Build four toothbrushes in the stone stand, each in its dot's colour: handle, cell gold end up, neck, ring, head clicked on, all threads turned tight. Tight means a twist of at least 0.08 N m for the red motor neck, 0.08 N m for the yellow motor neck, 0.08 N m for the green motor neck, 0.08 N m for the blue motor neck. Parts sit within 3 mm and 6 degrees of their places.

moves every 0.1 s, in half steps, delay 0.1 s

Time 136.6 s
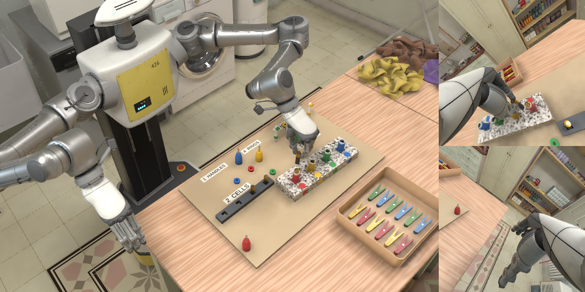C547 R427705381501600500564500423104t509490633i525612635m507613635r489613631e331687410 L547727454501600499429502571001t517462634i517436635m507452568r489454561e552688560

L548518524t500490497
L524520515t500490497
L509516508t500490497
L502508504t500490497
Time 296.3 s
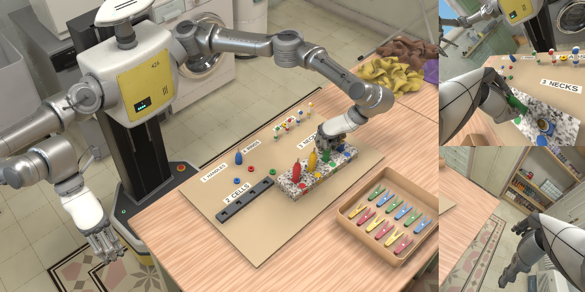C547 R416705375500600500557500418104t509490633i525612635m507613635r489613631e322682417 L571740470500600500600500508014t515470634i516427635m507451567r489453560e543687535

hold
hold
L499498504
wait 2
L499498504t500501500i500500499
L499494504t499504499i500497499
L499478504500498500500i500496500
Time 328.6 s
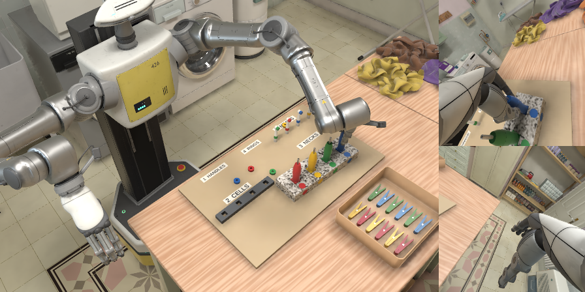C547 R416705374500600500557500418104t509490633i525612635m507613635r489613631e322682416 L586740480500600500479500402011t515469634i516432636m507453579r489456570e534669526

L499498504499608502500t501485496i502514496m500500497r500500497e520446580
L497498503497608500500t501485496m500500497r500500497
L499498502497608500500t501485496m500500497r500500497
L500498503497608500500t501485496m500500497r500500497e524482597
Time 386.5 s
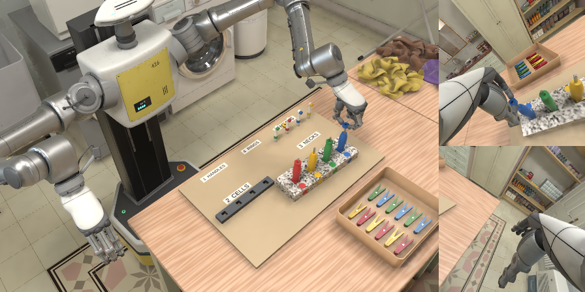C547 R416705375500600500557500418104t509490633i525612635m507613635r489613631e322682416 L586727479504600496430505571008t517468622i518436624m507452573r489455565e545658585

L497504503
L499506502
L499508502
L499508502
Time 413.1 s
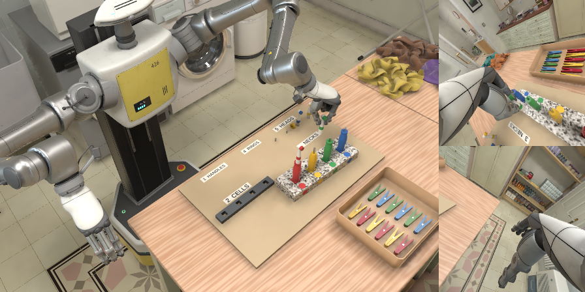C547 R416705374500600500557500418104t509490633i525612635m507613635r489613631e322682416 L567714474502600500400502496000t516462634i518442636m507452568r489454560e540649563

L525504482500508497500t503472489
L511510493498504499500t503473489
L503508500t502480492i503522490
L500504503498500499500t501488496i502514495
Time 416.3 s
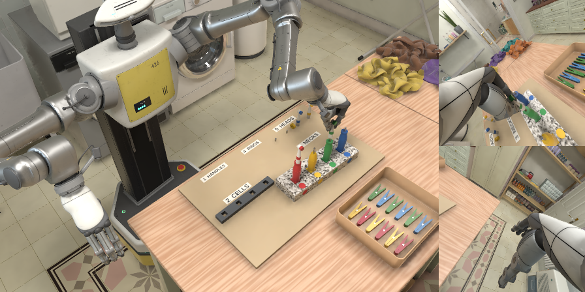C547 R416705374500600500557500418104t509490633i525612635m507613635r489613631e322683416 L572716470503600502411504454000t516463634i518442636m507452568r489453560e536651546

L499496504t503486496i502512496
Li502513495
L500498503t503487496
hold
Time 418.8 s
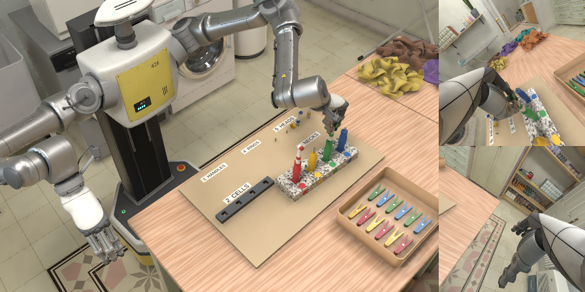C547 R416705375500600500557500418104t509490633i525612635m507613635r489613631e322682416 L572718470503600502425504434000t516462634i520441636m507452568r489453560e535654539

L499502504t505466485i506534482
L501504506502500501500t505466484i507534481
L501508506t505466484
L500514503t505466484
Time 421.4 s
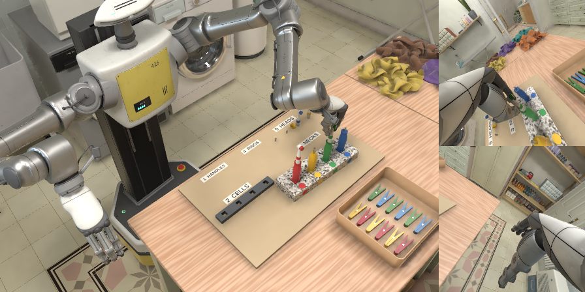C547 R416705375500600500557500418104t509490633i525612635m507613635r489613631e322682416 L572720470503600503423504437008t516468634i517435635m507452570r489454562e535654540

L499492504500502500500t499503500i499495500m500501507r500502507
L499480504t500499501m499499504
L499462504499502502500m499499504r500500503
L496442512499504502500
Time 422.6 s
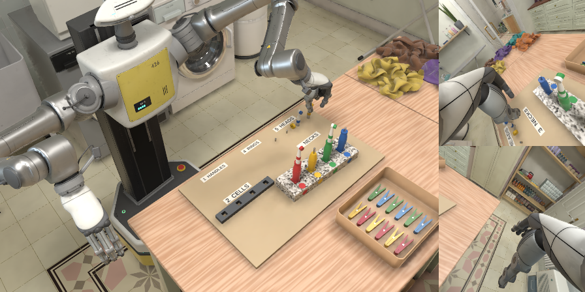C547 R416705375500600500557500418104t509490633i525612635m507613635r489613631e322683416 L563720498502600500410502457015t515472634i516427635m507454580r489457571e540648571

L473556597499522504500
L476556586500520503500e503528585
L479558573500516503500e501526568
L485550550500510503500
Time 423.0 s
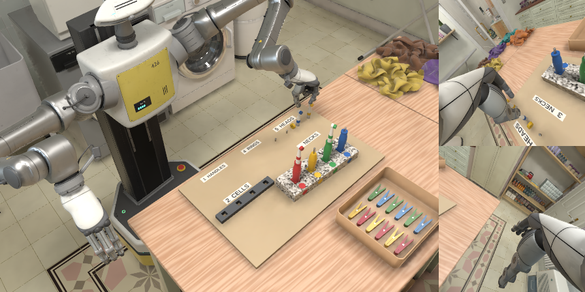C547 R416705375500600500557500418104t509490633i525612635m507613635r489613631e322683416 L558732516501600500404501471015t515472634i516427635m507454580r489457571e542654592

L491538526
L497520510502502501500
L499506504
hold
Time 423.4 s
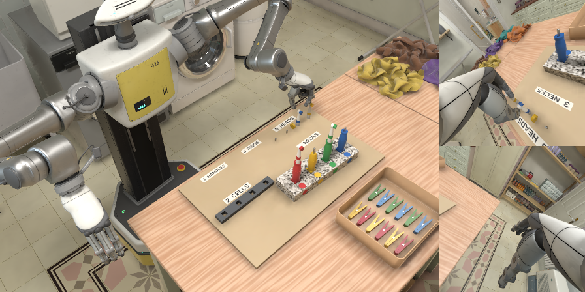C547 R416705375500600500557500418104t509490633i525612635m507613635r489613631e322682416 L556739521500600500403500475015t515472634i516427635m507454580r489457571e543658598

hold
L499508502
L500518500
L500532500
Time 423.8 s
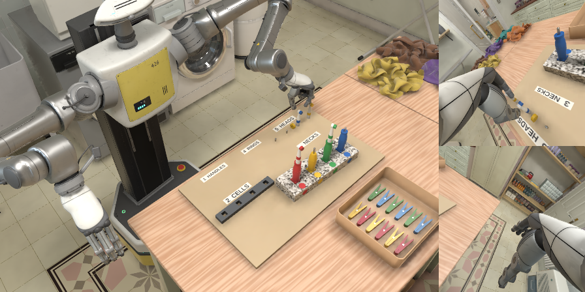C547 R416705375500600500557500418104t509490633i525612635m507613635r489613631e322682416 L556740521500600500403500475015t515472634i516427635m507454580r489457571e543658598

L499540502498500499500
L500544503
L500538503
L500528503
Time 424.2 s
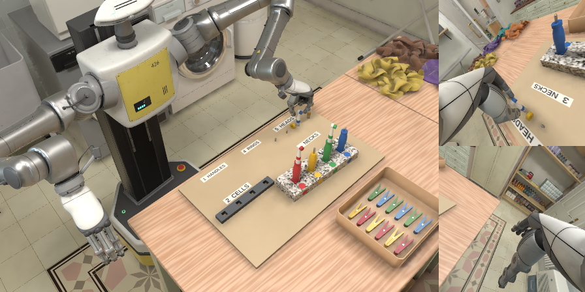C547 R416705375500600500557500418104t509490633i525612635m507613635r489613631e322682416 L557748521500600500403500475015t515472634i516427635m507454580r489457571e545662596

L497518503
hold
L499502502
hold
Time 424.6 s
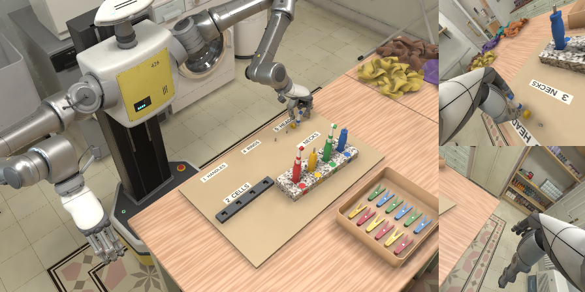C547 R416705375500600500557500418104t509490633i525612635m507613635r489613631e322682416 L556751521500600500403500475015t515472634i516427635m507454580r489457571e546664595

hold
L500498503t500498500i500501500
L500498503500502500500t501495500i500504500
Lt501495500
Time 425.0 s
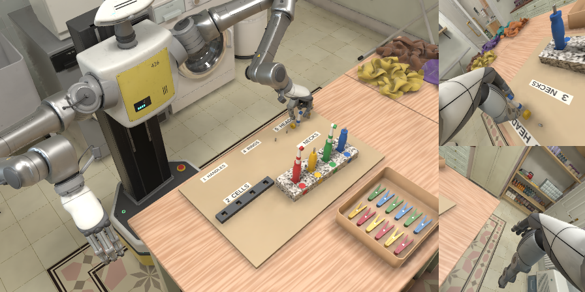C547 R416705375500600500557500418104t509490633i525612635m507613635r489613631e322682416 L557752521500600500403500475014t515470634i516427635m507454580r489457571e546664595

L499498504500502500500t501495500i500505500
L499498504500502500500t501496500i501505500
L499500502500502500500t501496500i501505500
L499500502500502500500t501496500i501505500
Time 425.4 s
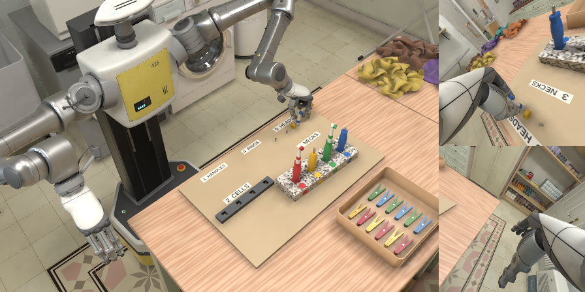C547 R416705375500600500557500418104t509490633i525612635m507613635r489613631e322682416 L557751521500600500403500477005t516464634i517433635m507453580r489457571e546664596

L499500502500504500500t501496500i500505500
L500498503t501496500i500505500
L500496503t500496499i500504499
L499486502t501486495i502514495m500500498r500500498e496486499
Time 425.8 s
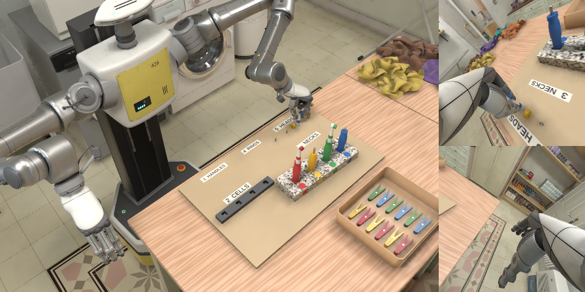C547 R416705375500600500557500418104t509490633i525612635m507613635r489613631e322682416 L557751521500600500402500479000t517461635i517437636m507453580r489457571e546664596

L501470498500502500500t502476489i504523489m500500496r500500497
L511452486500506500500t503473488i505526487r500500497
L522440469500510500500t503473488i503527487m500500497r500500497
L534434452498514499500t503474489i499526487m500500497r500500497
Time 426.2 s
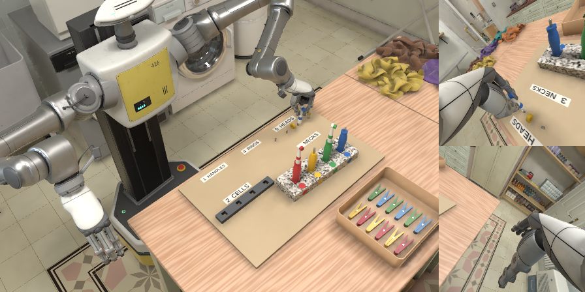C547 R416705375500600500557500418104t509490633i525612635m507613635r489613631e322683416 L558745519500600500402500481000t517459634i521439635m507453576r489456568e544661597

L544434440500516497500t503473489m500500497r500500497
L549436434500518497500t503473488i505526488m500500497r500499497
L547438433498518499500t503473488m500500497r500499497e496478461
L547440433498518499500t503473488m500500497r500499497e497478459
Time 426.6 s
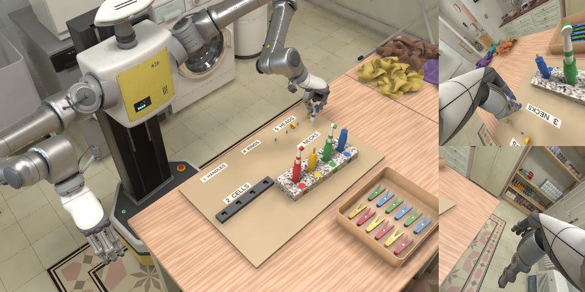C547 R416705374500600500557500418104t509490633i525612635m507613635r489613631e322683416 L567731506501600500400501493000t517460634i517439635m507453573r489456564e544657592

L549440434498520496500t503473488m500500497e498484458
L549440434498520496500t503473488m500499497r500499498e500488456
L547442435498520496500t503473488e497488453
L546450437497518497500t503473488m500499498r500498499
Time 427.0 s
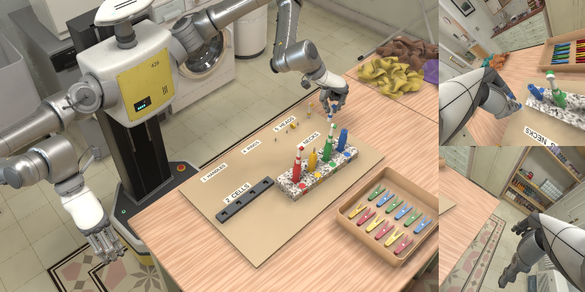C547 R416705375500600500557500418104t509490633i525612635m507613635r489613631e322682416 L577719492502600500400502507000t517459634i517439635m507452569r489455561e543653584

L543462444497516497500t503473488
L532484461500512497500t503473488
L519504477500508497500t503473488
L508512491t503473488
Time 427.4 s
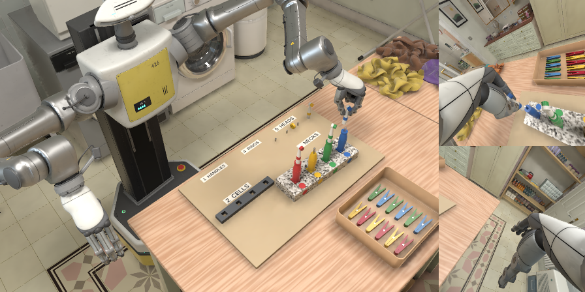C547 R416705374500600500557500418104t509490633i525612635m507613635r489613631e322682416 L585713481503600500402503517000t517459634i517439635m507452568r489453560e543652576

L503508500t503473488
Lt503473488
Lt503473488
Lt503473488
L500500503t503473488
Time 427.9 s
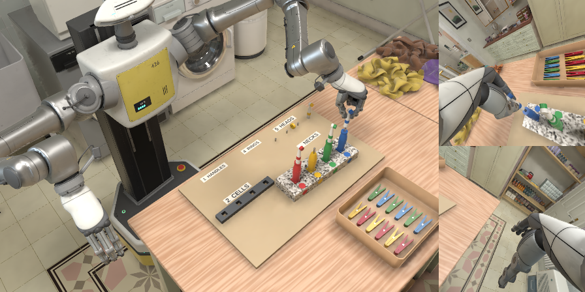C547 R416705375500600500557500418104t509490633i525612635m507613635r489613631e322682416 L586715480503600499402503518000t517459634i517439635m507452568r489453560e543653574

Lt503473488
L499502504497500500500t503473488
L499504504494500501500t503473488
L499504504496498499500t503473488
L499504504497494500500t503473488
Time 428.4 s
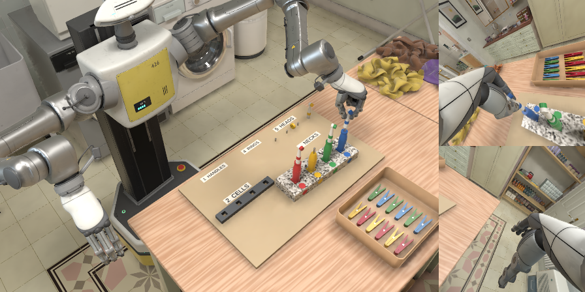C547 R416705375500600500557500418104t509490633i525612635m507613635r489613631e322682416 L586716480503600497402504518000t517459634i517439635m507452568r489453560e544654575

L497504503500486500500t503473488
L499504502500478500500t503473488
L499502502500472500500t502473488
L500502503500470500500t502473488
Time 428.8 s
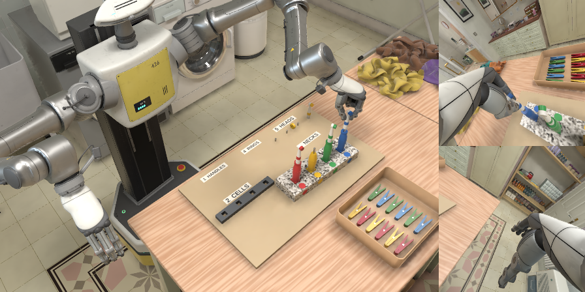C547 R416705375500600500557500418104t509490633i525612635m507613635r489613631e322682416 L586717480503600497400504506000t517459634i517439635m507452568r489453560e544654573

L499502502500472500500t502473488e493494461
L499502502500472500500t502473488
L499502502500478500500t502473488
L500504503502486501500t502473488
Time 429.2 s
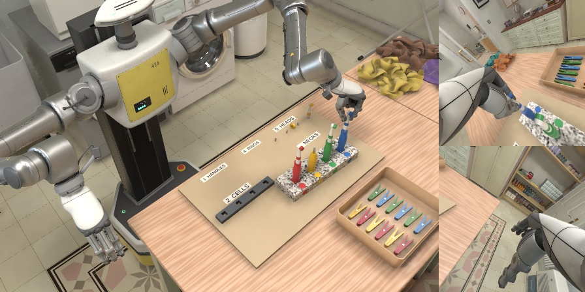C547 R416705375500600500557500418104t509490633i525612635m507613635r489613631e322683416 L586717480504600497401503486000t517459634i517439635m507452568r489453560e542653567

L500506503t502473488
L499508504t502474488i505527487
Lt502474489
Lt502474489
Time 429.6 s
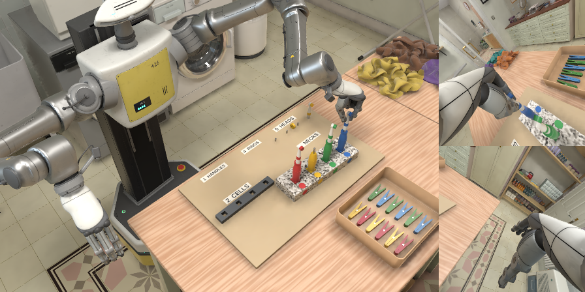C547 R416705375500600500557500418104t509490633i525612635m507613635r489613631e322683416 L585718480504600498402503482000t517459634i518439635m507452568r489453560e542653565

Lt502474489
Lt502474489
L500506503t503471487i506530485
L502508504t503468485i506532483
L502510504t503468485
L502512504t503468485
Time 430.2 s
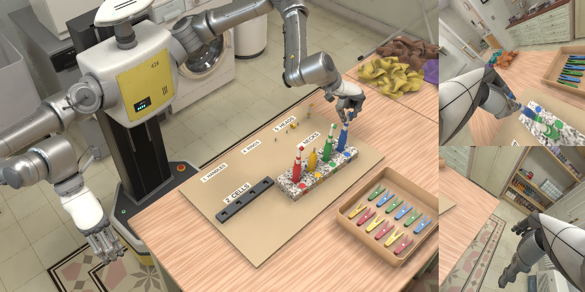C547 R416705375500600500557500418104t509490633i525612635m507613635r489613631e322683416 L586718480504600498402503482000t517459634i517439635m507452568r489453560e542653565

L500516503t503468485
L500516503t503468484i506533482
L499516504t503468484
L499520504t503468485
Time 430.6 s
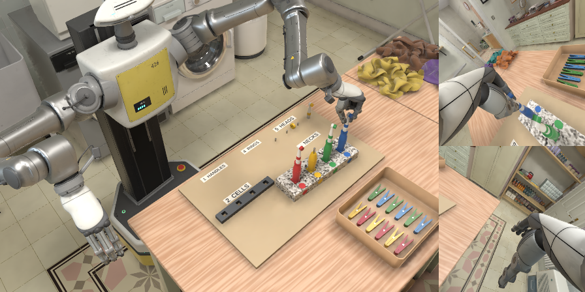C547 R416705375500600500557500418104t509490633i525612635m507613635r489613631e322683416 L586719480504600498402503482000t517459634i518439635m507452568r489453560e543654564

L502522504t503468485
L502526504t503468485
L502528504t504468484i506532483
L502530504t504468484
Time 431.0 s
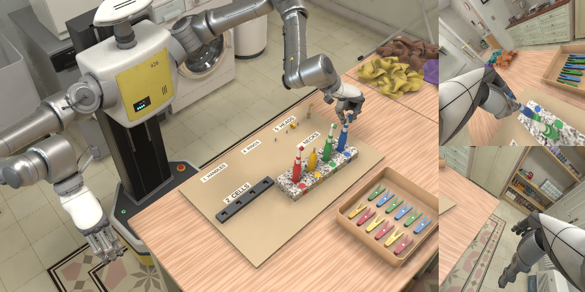C547 R416705375500600500557500418104t509490633i525612635m507613635r489613631e322683416 L585721480504600498402503482000t517459634i518439635m507452568r489453560e543655564

L502526504t504468484
Lt504468484
Lt504468485
Lt504468485
Lt504468485
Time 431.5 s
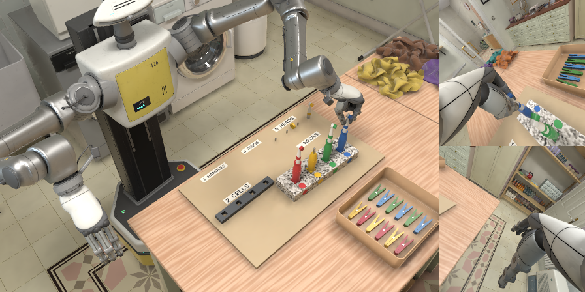C547 R416705375500600500557500418104t509490633i525612635m507613635r489613631e322683416 L586721480504600497402504482000t517459633i517438635m507452567r489453560e543655564

L501522506t503475489i505525488
L501514506t501491497i502509497
L501504506500502503500t500501500i500499500
L502500504
L499498504500504500500t500501500
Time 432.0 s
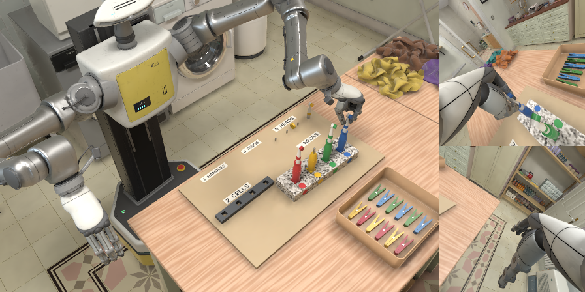C547 R416705374500600500557500418104t509490633i525612635m507613635r489613631e322683416 L586721480503600498402503482000t517460634i517437635m507452567r489453560e543655565

Li500500499
L499496504500502500500t500502500i500498500
L500496503500502500500t499507500i499493500m500501503r500501503
L500498503500504500500t498511500i499490500m500501505r500503506
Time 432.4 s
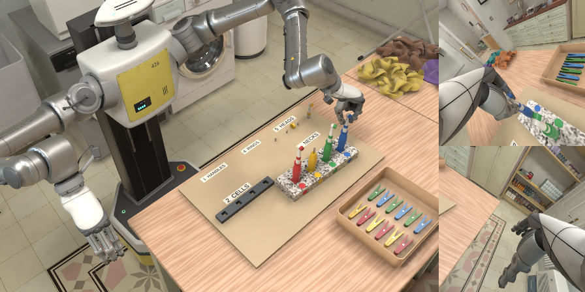C547 R416705375500600500557500418104t509490633i525612635m507613635r489613631e322683416 L586721480503600498401503484003t516463634i517435635m507452568r489453560e543655566

L500496503m500503506r500503507
L499492504m500500507r500502507
L497480503
L497464503500502500500m500499505r500500503e493484497
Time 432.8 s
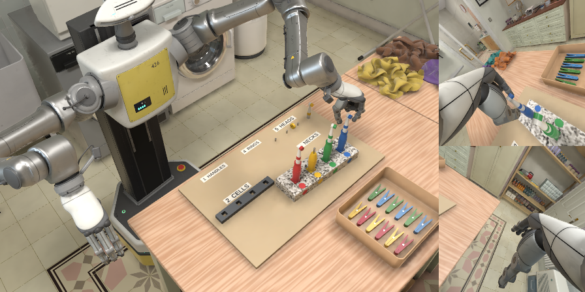C547 R416705375500600500557500418104t509490633i525612635m507613635r489613631e322683416 L586720480503600498401503486017t515473634i516425635m507454576r489457569e543655566

L498444506502504501500m500500502e487474503
L491436514503508503500m500500502
L477458525507518501500m500500502
L465492536512528502500
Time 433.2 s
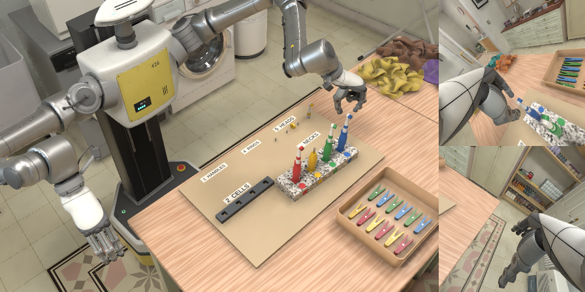C547 R416705374500600500557500418104t509490633i525612635m507613635r489613631e322682416 L584709482502600499401502490017t515473634i516425635m507453579r489456571e541650568

L462524544515534504500
L462544544516536503500
L460554542516534503500
L459554541517534501500e505512535
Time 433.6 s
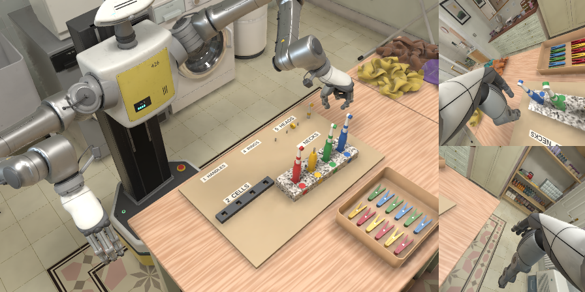C547 R416705375500600500557500418104t509490633i525612635m507613635r489613631e322682416 L576715490503600509401501515017t515473634i516425635m507453580r489456571e542650578

L459554541516534500500e503510534
L457554543516534500500
L459554544514534499500
L457554543514534499500
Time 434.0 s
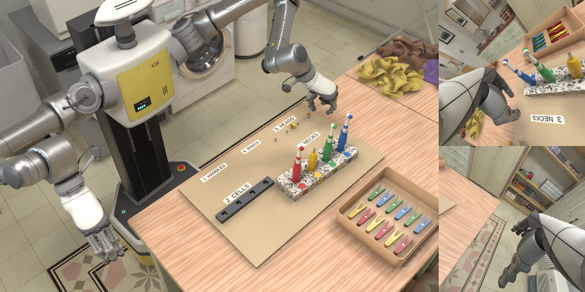C547 R416705375500600500557500418104t509490633i525612635m507613635r489613631e322682416 L568726499507598520408499538017t515473634i516425635m507453580r489456571e543653586

L457554543515534497500
L456554544514534496500
L456554544514534496500
L457556543515534494500e505520522
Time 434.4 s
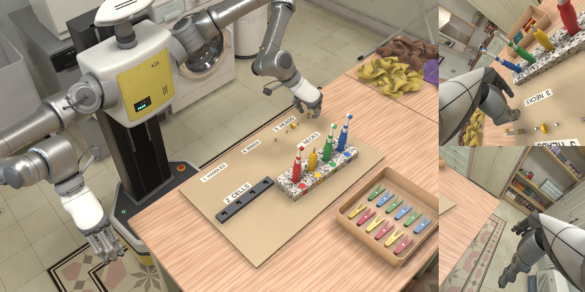C547 R416705375500600500557500418104t509490633i525612635m507613635r489613631e322682416 L559737508516595527420497560017t515473634i516425635m507453580r489456571e544658593

L459560541513532493500e506524515
L461562538511530493500e508530512
L473552527507520495500
L486538517504512498500
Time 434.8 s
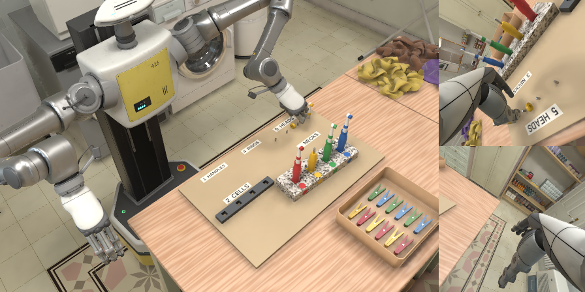C547 R416705375500600500557500418104t509490633i525612635m507613635r489613631e322683416 L552749516528591530435495576017t515473634i516425635m507453580r489456571e545663598

L494522508
hold
hold
hold
hold
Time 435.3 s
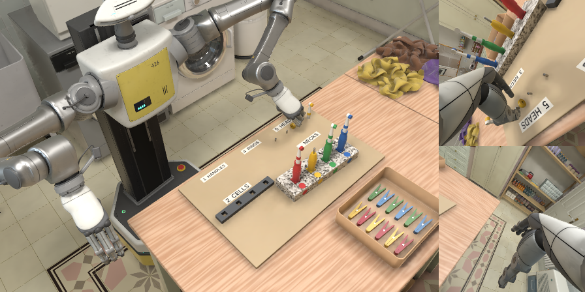C547 R416705375500600500557500418104t509490633i525612635m507613635r489613631e322682416 L550753517529591531438494578017t515473634i516425635m507453580r489456571e546666598

L500502503498502499500
L500508503t500498500i500502500
L500518503t501488498i502512498m500500498r500500498
L502526501t500500501i500501500m500499500r500500501
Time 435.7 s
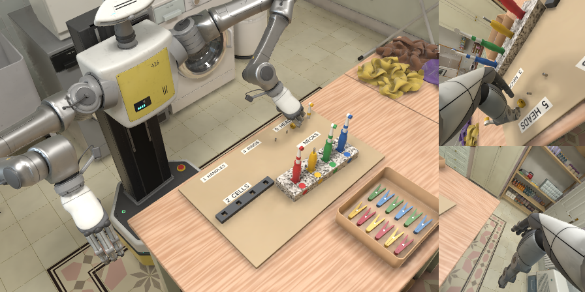C547 R416705375500600500557500418104t509490633i525612635m507613635r489613631e322682416 L551755517530591530438495579016t515472634i517426635m507453580r489456571e546667598

L502526501t500492498i500507498m500500499r500500499
L500522503t499506501i499495501m500500501r500500501
L497514503i499496501
Lt499506501i499495501
